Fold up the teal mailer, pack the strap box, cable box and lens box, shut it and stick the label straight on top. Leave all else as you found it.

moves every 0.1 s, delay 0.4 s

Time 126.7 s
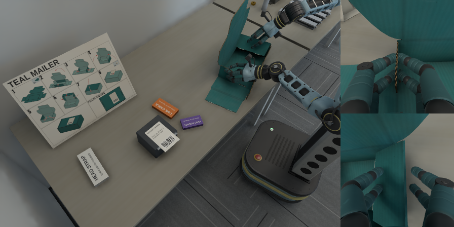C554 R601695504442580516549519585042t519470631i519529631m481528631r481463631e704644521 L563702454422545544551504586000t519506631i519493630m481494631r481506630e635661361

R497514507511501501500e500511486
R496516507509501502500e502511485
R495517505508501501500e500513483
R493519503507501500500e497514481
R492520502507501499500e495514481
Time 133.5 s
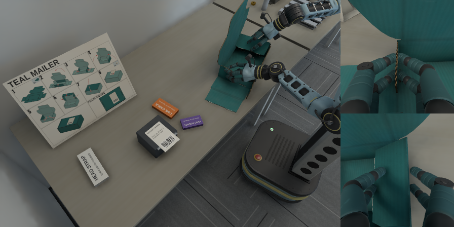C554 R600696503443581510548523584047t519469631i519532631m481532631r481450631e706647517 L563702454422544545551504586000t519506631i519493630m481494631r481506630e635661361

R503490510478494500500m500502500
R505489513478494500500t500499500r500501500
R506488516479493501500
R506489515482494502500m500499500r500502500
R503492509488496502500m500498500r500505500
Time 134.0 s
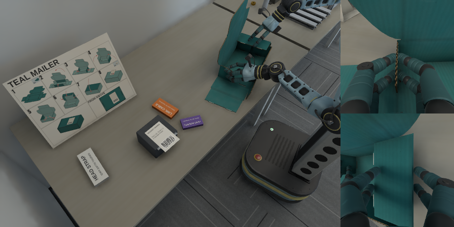C554 R601693504444581480543548576059t519462631i519538631m481539631r481446632e707639525 L563702454422544545551504586000t519506631i519493630m481494631r481506630e635660361

R501496504r500507500
Rr500509500
Rm500498500r500510500
Rm500497500r500509500
R500501498501500499500
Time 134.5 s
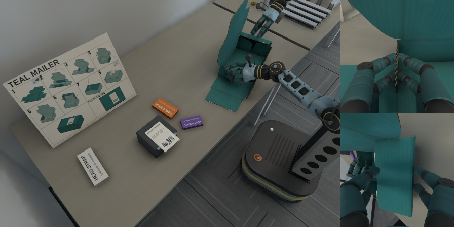C554 R604689509446571456536567565060t519462631i519538631m481540631r481449632e708636527 L563702454422544544551504586000t519506631i519493630m481494631r481506630e635660361

R497506494506502499500
R493512490512504499500t500501500i500499500m500499500r500503500
R492513489517506499500t500503500i500495500m500495500r500504500
R493510491520506499500t500507499i500490499m500490499r500509499
R496508493520506499500t500508500i500488499m500488499r500510499
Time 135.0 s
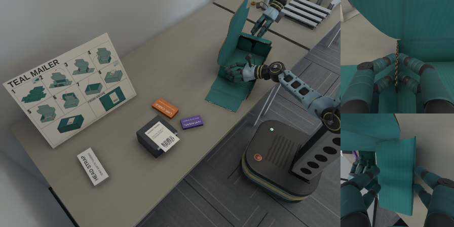C554 R604689509446572456536567565060t519462631i519538631m481539631r481461632e708636527 L563702454422544544551504586000t519506631i519493630m481494631r481506630e635660361

R497507495520505499500t500501500i500499500m500499500r500501500
R497506496520505500500i500504500
R497506496521505501500t500498500i500504500m500503500r500501500
R497505497521505502500i500502500m500501500r500502500
R498506496520505502500r500504500
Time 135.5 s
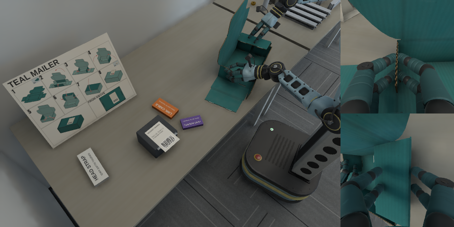C554 R601694506445581480543548576044t519469631i519529631m481531631r481467631e706639525 L563702454422544544551504586000t519506631i519493630m481494631r481506630e635660361

R498506497515504501500r500506500
Rr500509500 Lt499481490i501534474m501533476r501466473
R499508500505501499500r500510501
Rr500511501
Rr500512501
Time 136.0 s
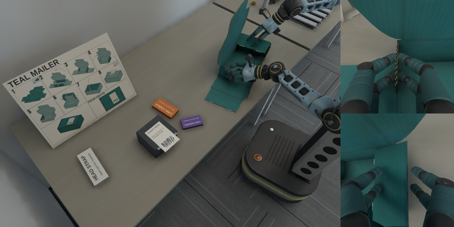C554 R600694505442581507547527584050t519467631i519533631m481534631r481460630e706645520 L563702454422544545551504586000t519506631i519493630m481494631r481506630e635660362

R499509502
R499508503500500499500r500512501e499499503
R500505504494499501500
R501501505487499504500i500501500r500513501
R501497506483499505500r500513501
R501494504484499506500r500507500
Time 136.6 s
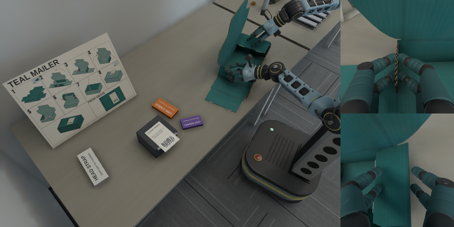C554 R600694505441580510548525584050t519467631i519533631m481534631r481463630e706645519 L563702454422544545551503586000t518506631i519494630m481494631r481506630e635660362

R499494500489499504500
R497496496i500499500m500499500
R495498493
R495500491503500498500t500501500m500497500r500498499
R496503492509500496500m500496500
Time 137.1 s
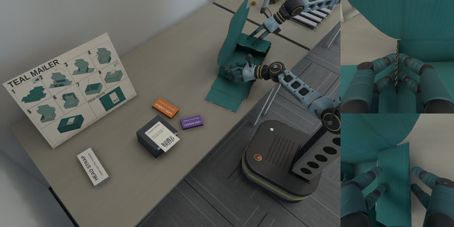C554 R600693506436576493544544578051t519467631i519534631m481535631r481471632e710640524 L563702454422544545551504586000t518506631i519493630m481494631r481506630e635661361

R497505494515501494500t500502500i500497500r500504499
R497507495518502494500t500505499i500492499m500492499r500511498
R497507496519502494500t500509498i500485497m500485497r500518496
R497508497519502495500t500514497i500478494m500476494r500524493
R498507498516502497500t500498501i500503501m500499501r500494501e488510490
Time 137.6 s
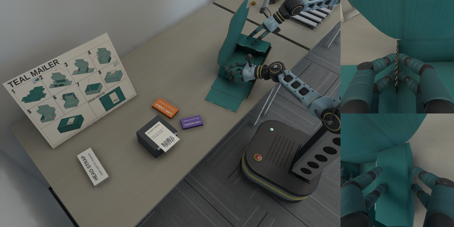C554 R599693503437578495545541579049t519467631i519533631m481534631r481469631e707643521 L563702454422544545551503586000t518506631i519493630m481494631r481506630e635661361

R499504499511501498500t500494502i500510503m500505502r500487503
Ri500515503m500509502r500482503
Ri500507501m500506501r500487502
R500501499i500502500m500502500
Ri500499500
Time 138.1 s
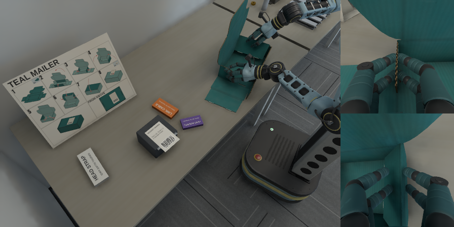C554 R598696503443580517549516586030t519475630i519521629m481524630r481480629e701648516 L563702454422544545551503586000t518506631i519493630m481494631r481506630e635661361

Rm500499500r500499500
R500501500501500500500t500501500i500498500m500498500
R500503500505500500500t500506499i500491498m500491498r500510498
R500505501509501500500m500491498
R500506501510501500500t500506499i500492498m500492498r500511498
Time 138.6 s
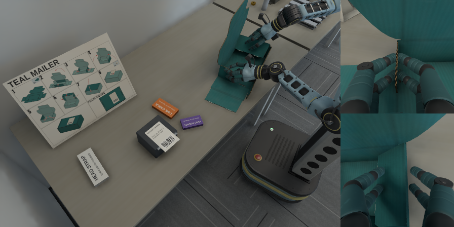C554 R598696502444580520549513586044t519471631i519531631m481531631r481464632e701649516 L563702454422544545551503586000t518506631i519493630m481494631r481506630e635661361

R500506502510501501500t500505500i500493499m500492499r500511499
R499506503508500501500t500505500i500493499m500492499r500511499
R499506503507500502500t500506499i500491498m500491498r500512498
R499505503505500503500t500507498i500490498m500490498r500513497
R499505503504500504500t500507498i500490497m500489497r500513497
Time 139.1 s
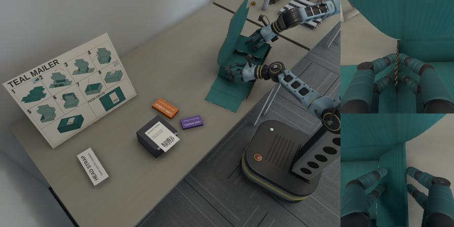C554 R598698503444578527550506587029t519477630i519522630m481523630r481469630e700651514 L563702454422544545551503586000t518506631i519494630m481494631r481506630e635661361

R499505504503500504500t500506498i500490497m500489497r500513496
R498504503503500504500t500505499i500490497m500490497r500513497
R498503502t500504499i500490497m500490497r500513496
Rt500505499m500490497r500513496
R499502501
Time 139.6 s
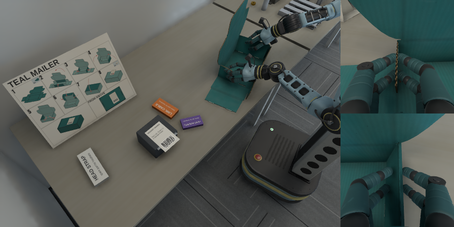C554 R598700505441573534550500587011t519487628i519514628m481514628r481479629e701651512 L563702454422544545551503586000t518506631i519493630m481494631r481506630e635661361

Rt500503499i500494498m500493498r500509497
Rt500501500i500496499m500496499r500506499
Rt499500500i500498499m500497499r500505499
R497504501501500500500t500501500i500499500m500499500r500502500
R495505502502499501500t500501500i500499500m500499500r500501500
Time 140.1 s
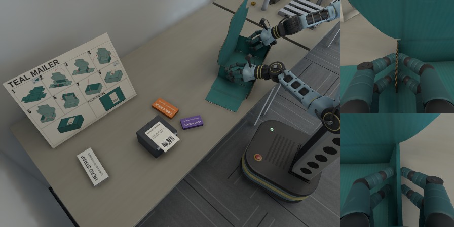C554 R597700505439571536550500587008t519488629i519512628m481512628r481481629e702651512 L563702454422544545551503586000t518506631i519493630m481494631r481506630e635661361

R494507502503499501500i500499500m500499500
R495508502t500494502i500505502m500505502r500500501
R497509502t500493503i500506503m500506503r500503502
R499509502t500495502i500504502m500504502r500499501
R500507502t500507498i500490497m500490497r500511497
R501504502t500516494i500479491m500478491r500522491
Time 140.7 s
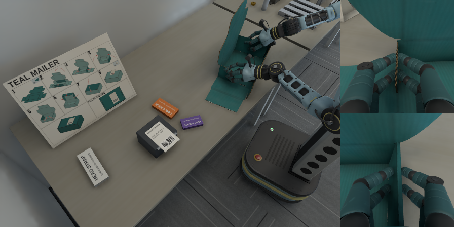C554 R596702506438569537549498587012t519486629i519514629m481514629r481479630e701652511 L563702454422544545551503586000t518506631i519493630m481494631r481506630e635661361

Rt500519491i500474486m500473486r500528487
R502502502t500519490i500471482m500471482r500531483
Rt500518490i500471482m500471481
R502501501r500526485
R502501501
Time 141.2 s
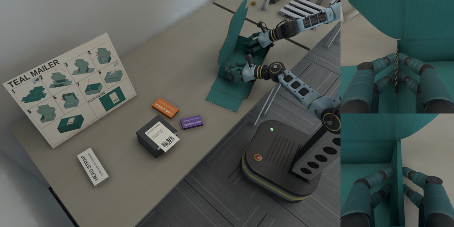C554 R595704506438569537550497587007t519489629i519511629m481511629r481485630e700653511 L563702454422544545551503586000t518506631i519493630m481494631r481506630e635661361

R502501502
hold
hold
R501503501501500502500
R501505501503501501500t500514493i500478487m500478487r500520489
R501508501503502501500t500512494i500481489m500481489r500517491e502506490
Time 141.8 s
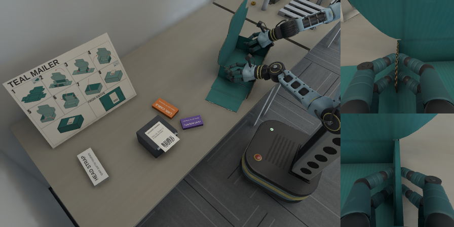C554 R596704507440570538550497586004t518489629i519509628m481509628r481487629e700652511 L563702454422544545551503586000t518506631i519494630m481494631r481506630e635661361

R501510501t500510495i500483491m500483491r500514493e504507487
R501512501t500510496i500485492m500485492r500515492e505507487
R501514501t500509496i500486493m500486493r500514493e505506488
R502516501t500508497i500487494m500487493r500513494
R502518501i500487494m500487494r500512495
Rt500507497i500488494r500511495
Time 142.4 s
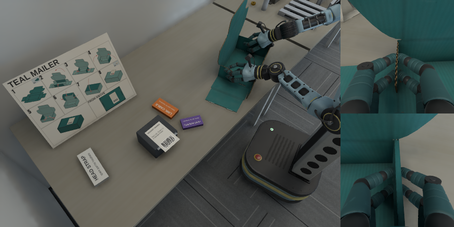C554 R596704507441570541552494585004t518489628i519509628m481509628r481487629e700654508 L563702454422544545551503586000t518506631i519494630m481494631r481506630e634661362

R502518502m500488494
R499501502500500500500t500506498 L499501502500500500500
Rr500509496
hold
Ri500487495
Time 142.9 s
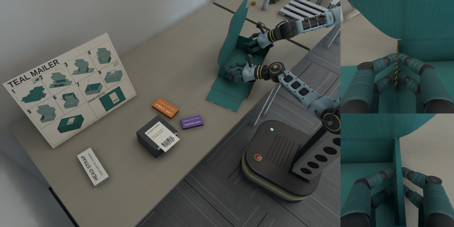C554 R596705507442571541552494585005t519490628i519511628m481510629r481488628e700655506 L563702454422544545551503586000t518506631i519494630m481494631r481506630e634661362

hold
L499501500
hold
R500501501500499502500
hold
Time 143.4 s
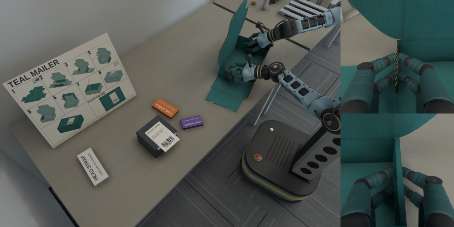C554 R596705507443571541552494585005t519489628i519511629m481511629r481488628e700656506 L563702455422544545551503586000t518506631i519494630m481494631r481506630e635661361

R500501500500499502500t500506498i500489495m500489495r500509496
R500501500500499502500t500503499i500493497m500493497r500505498
R500501500500499503500t500502500i500495498m500496498r500502499
Rt500501500i500498499m500498499r500501500
R501501501500499503500t500500499i500499500m500499500r500501500
Rt500498500i500502500m500501500r500499500
R501501501500499503500t500500499i500499499m500499499r500501499
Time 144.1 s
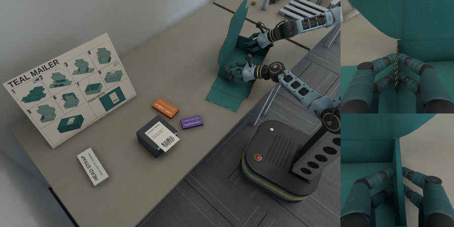C554 R596705507442571540552495585006t519489629i519511629m481511629r481487629e700655506 L563702455422544545551503586000t518506631i519494630m481494631r481506630e635661361

Rt500499500i500501499m500501499r500499499
R501502501500499503500t500498500i500501500
R502502501t500488502i500512501m500511501r500490501
R502502501500499503500t500486502i500515502m500514502r500487502
R502503501501499503500t500490502i500511502m500512502r500486502
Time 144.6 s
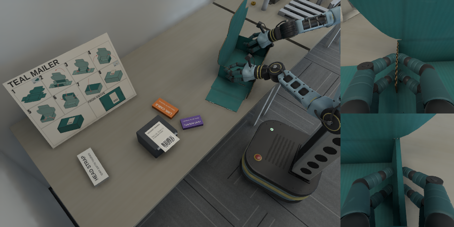C554 R596704507440570540552496585010t519487629i519513629m481513629r481485629e701655506 L563702455422544545551503586000t518506631i519494630m481494631r481506630e635661361

R502506501i500505501m500505501r500489502
R502508501r500493501
R502510501
R501512501r500499500
R501513502r500504500
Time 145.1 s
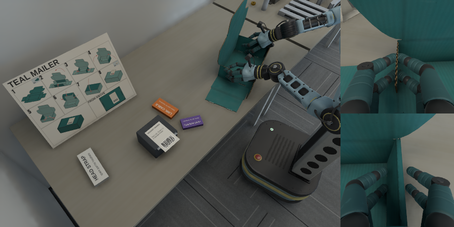C554 R596704506439569539552497586036t519474631i519526631m481526631r481470631e702655506 L563702455422544545551503586000t518506631i519494630m481494631r481506630e634661361

R501514502r500507500e506504490
R502515503r500507500e508505487
R502514504e509504488
Rr500503499
Lt500480488r500467474
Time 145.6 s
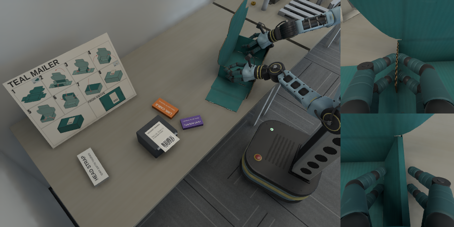C554 R596706506441571538551497586037t519473631i519526631m481526631r481467632e701655505 L563702455422544545552503586000t518506631i519494630m481494631r481506630e634661362

Rm500501500r500502499
Rr500501500
hold
hold
R501504506501498507500t500501500i500498500m500499500r500501500 Lt500486494i500524485m500523486r500476485
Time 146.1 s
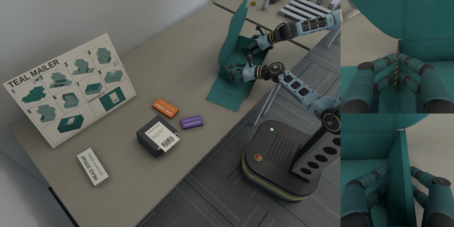C554 R596707505442572539552496585037t519473631i519526631m481526631r481473631e701657503 L563702454422544545552503586000t518507631i519494630m481494631r481506630e634661361

R501500507t500506498i500492498m500492498r500508498 Lt500497498i500506497m500506497r500494497
R501497507500497507500t500513496i500480494m500480494r500520494 Lt500502500i500498500m500499500r500502500
R501494506t500514495i500478492m500477492r500523492 L499500500t500500499i500499500r500501500
R501491505499496506500t500516494i500474488m500474488r500526488 Lt500501500i500498500m500499500r500503500
R500488502t500509497i500478490m500478490r500517493 Lm500500499r500501500
R500490500499496504500t500511497i500479490m500476489r500516493 L499499499t500508500i500492500m500491499r500509500
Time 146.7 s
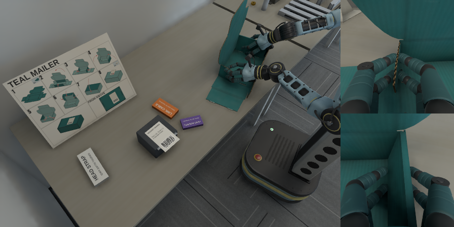C554 R596707506440571538551497586024t519479629i519520630m481520629r481479630e702656503 L563702455422544545552503586000t519509631i519493630m481492631r481507630e634661361

R501495499t500510497m500477489r500514494 Li500492500m500493499
R501499499t500513495i500475486m500471484r500519490 Lt500512500i500490500m500491500r500510500
Rt500513494i500474485r500520488 Lt500510501m500494501r500506501
R501501499i500474484m500471483 L500499499t500510501i500494501m500494501r500505501
R501501499r500521487 Lt500510500i500494501m500494500r500505501
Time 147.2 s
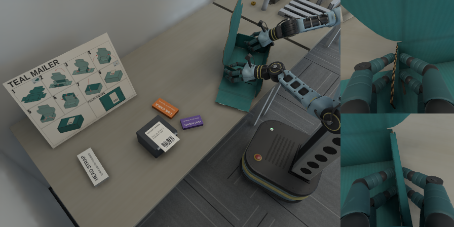C554 R596704508437568536549499587004t519491627i519510628m481513629r481494626e705655505 L562701455422544545551503586012t519514631i519486630m481486631r481514630e634661361

R501501499m500471482 Lm500495500
R501501499 L500499499t500507499i500495500m500494500r500505500
R501501499 Lm500496500r500504500
R501501499 L500497499t500502500
L502486498t500500501
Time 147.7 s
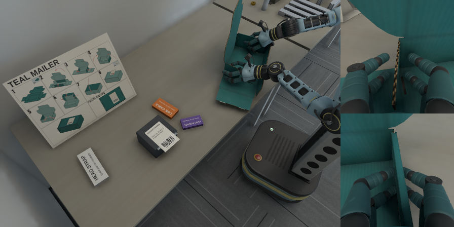C554 R596704508436568535548500588003t519491627i519510628m481513629r481494626e705655505 L562701454422544545551503586036t519529631i519477631m481477631r481522631e634660361

L504472497t500498501
L510458494t500497501
L515452492t500496500e506495486
L513464493t500496500
L508481496
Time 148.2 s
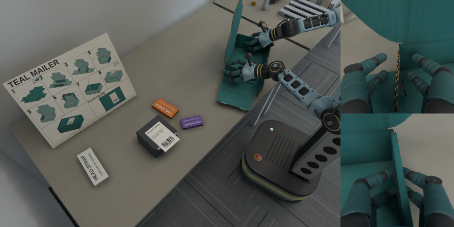C554 R596705508435568535548500588003t519491627i519510628m481513629r481494626e705655505 L562697454422544545551504586042t519532631i519474631m481474631r481526631e635660360

hold
hold
hold
hold
hold
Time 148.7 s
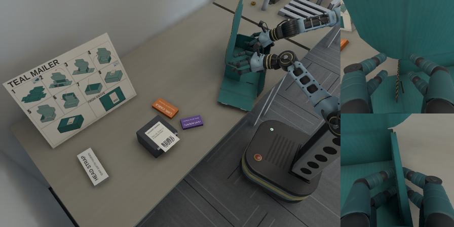C554 R596705508435568535548500588003t519491627i519510628m481513629r481494626e705655505 L567684452422544545551503586037t519527631i519474631m481473631r481526631e637659356

hold
R501499499
L501499500
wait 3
L499509503499496495500
L498518507498491491500
R501499500 L497525510497488487500
R501499500 L498526510497488487500
L498525508498491490500
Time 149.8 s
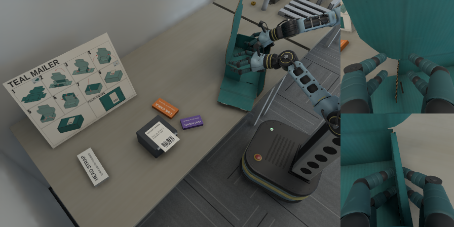C554 R596705508435568535548500588003t519491627i519510628m481513629r481494626e705655505 L567684452422544545551503586037t519527631i519474631m481473631r481526631e637659357

L498524505499495494500
L497523502e494502508
L496521501500499499500e493501504
L497514500
L498507500
